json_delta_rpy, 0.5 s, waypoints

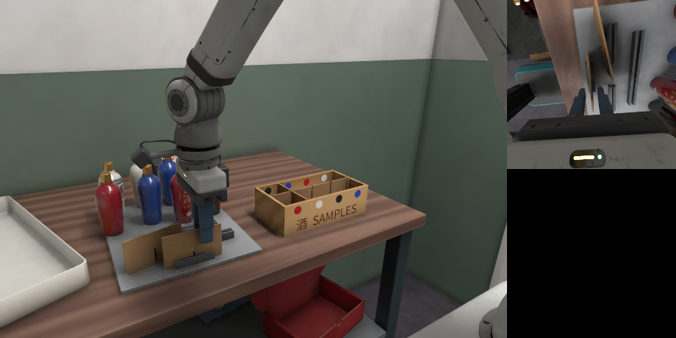R 492 221 63, 0 0 -100, 100 -3 0, 22. Base. Camera -11 407 363, 82 -46 -33, -49 -87 0

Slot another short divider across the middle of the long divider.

{"arm": {"position": {"x": -0.1, "y": -0.1, "z": -0.2}, "grip": 0.00}, "base": {"forward": 0.1, "left": 0.0, "turn_left": 0.0}}
